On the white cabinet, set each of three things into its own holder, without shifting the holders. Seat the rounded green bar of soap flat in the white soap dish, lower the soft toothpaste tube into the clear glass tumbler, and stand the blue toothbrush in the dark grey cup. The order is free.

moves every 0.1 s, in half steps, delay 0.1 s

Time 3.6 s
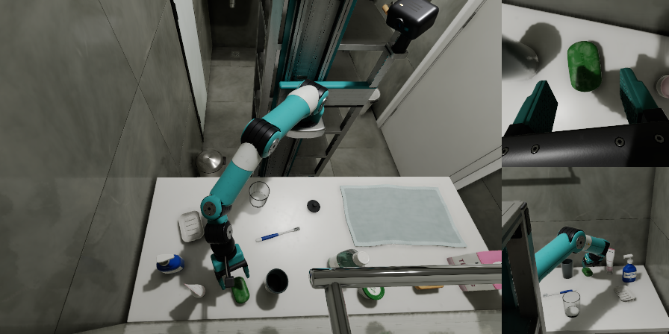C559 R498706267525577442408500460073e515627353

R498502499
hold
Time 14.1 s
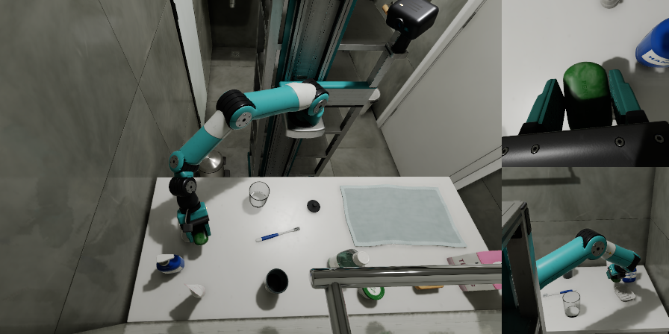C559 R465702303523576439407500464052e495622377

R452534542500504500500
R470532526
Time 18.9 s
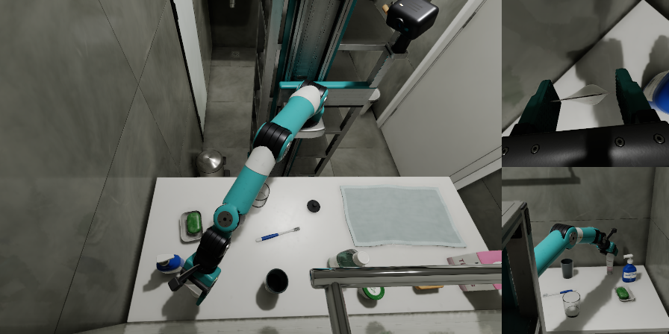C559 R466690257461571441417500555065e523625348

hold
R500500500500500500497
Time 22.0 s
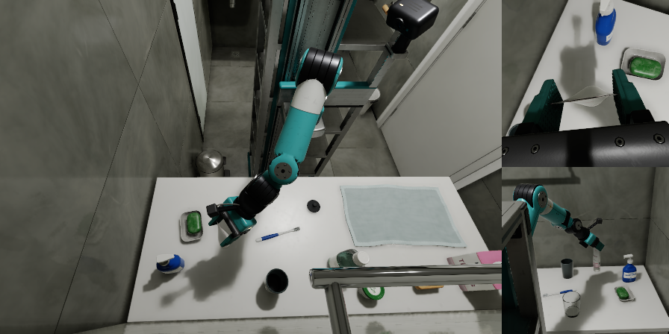C559 R488662296440571462447500585058e545582368

R555476597500528500500
R555478600500528500500
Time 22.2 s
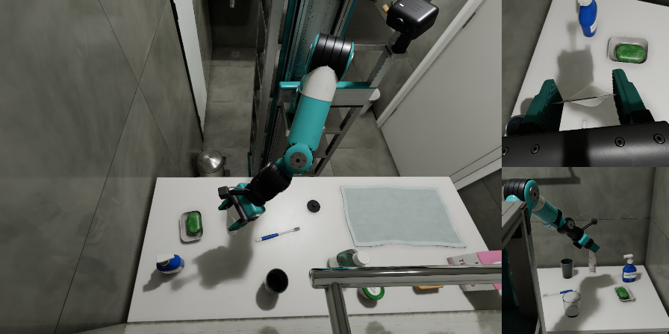C559 R494659307436570468456500590058e550576373

R557482598502528501500
R557486601502528501500
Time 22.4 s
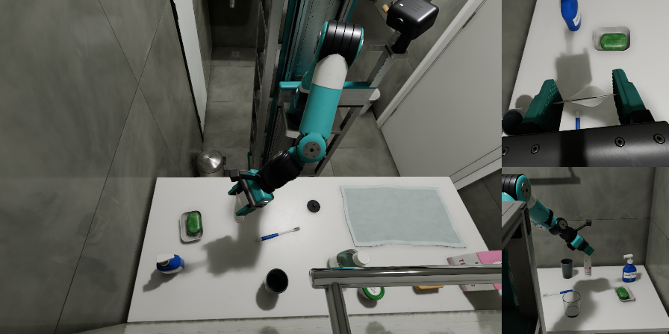C559 R499657317434570475465500594058e555572379

R558492600501528498500
R555504597501528498500
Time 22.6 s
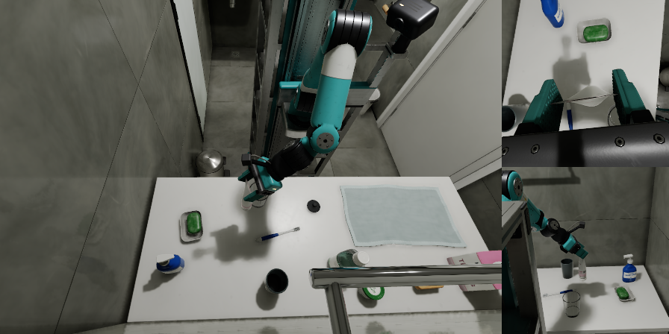C559 R506655328431570482474500597058e560569385

R552516591500528500500
R540526570500522500500
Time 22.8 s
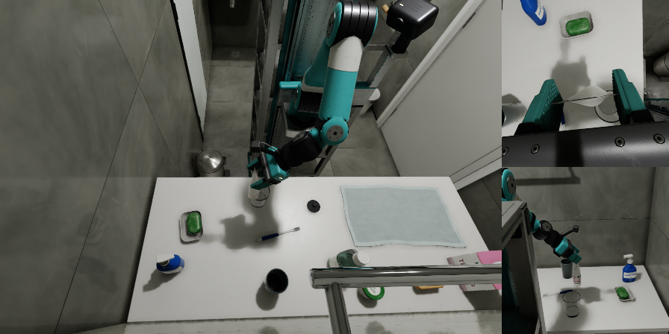C559 R512656338430571489484500599058e563566390

R526528547502516501500
R513518523502510501500
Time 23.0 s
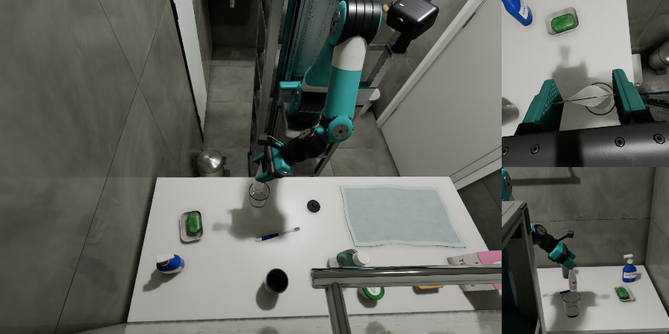C559 R515659345429571494492500600058e565566391

R506506506
hold
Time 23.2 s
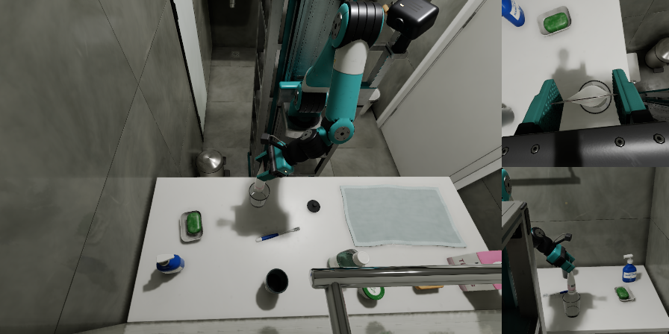C559 R516661347429570496494500600058e566566390

R500500500
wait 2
R500500500
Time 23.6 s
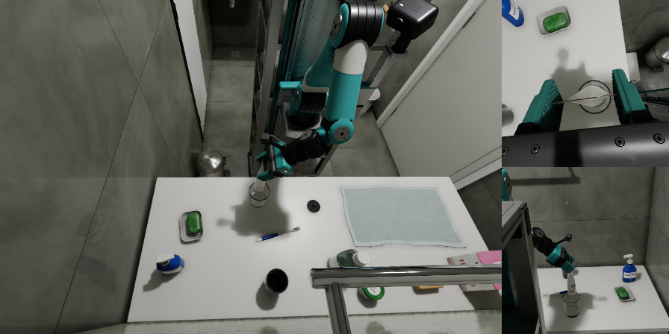C559 R516661347429570496495500600058e566566389

R501502498
hold
hold
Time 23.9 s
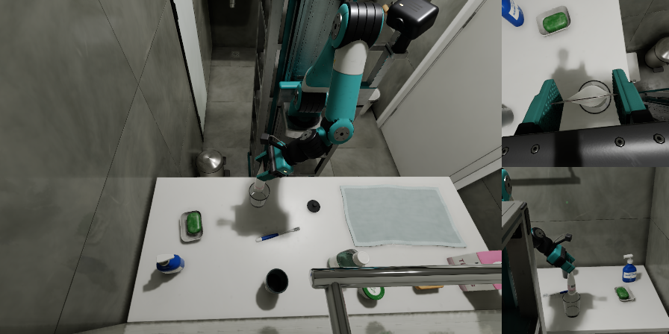C559 R516661347429570496495500600058e566566389

hold
R502516501
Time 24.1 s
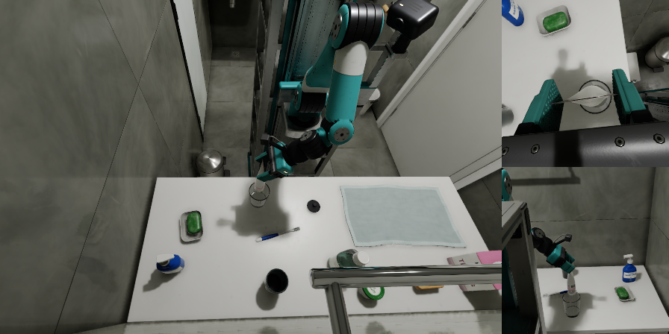C559 R516661347429570496494500600058e566566389

R502536501
R503556499
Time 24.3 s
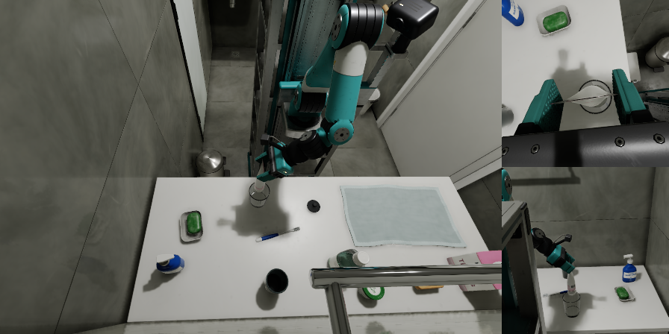C559 R516662347429570496495500600058e566567388

R503568499
R502574501
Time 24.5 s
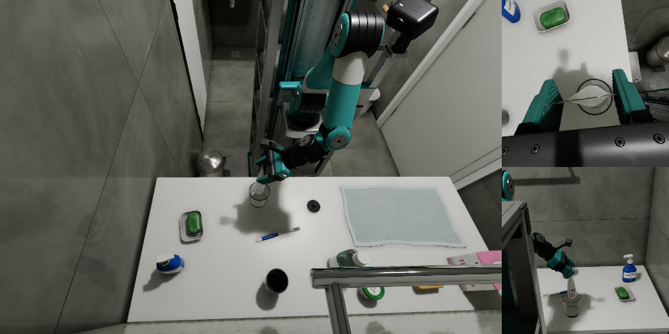C559 R517668347429570496495500600058e566569382

R502572501
R502556501
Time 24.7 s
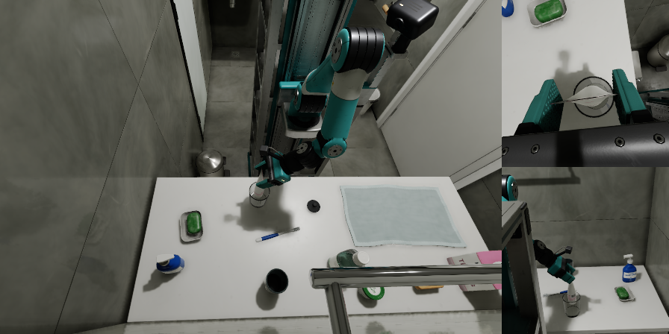C559 R517677347429570496495500600058e566574374

R502542501
R500526500
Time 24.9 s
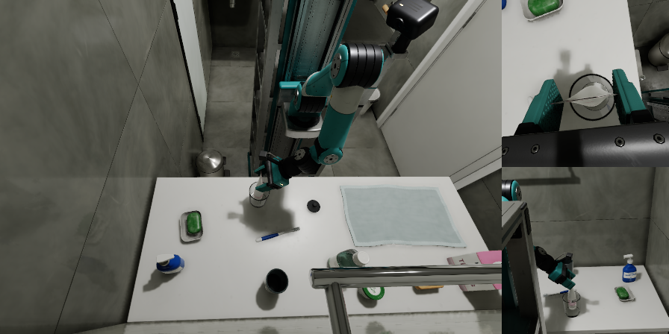C559 R517684347429570496495500600058e566578368

R500516500501500498524
hold
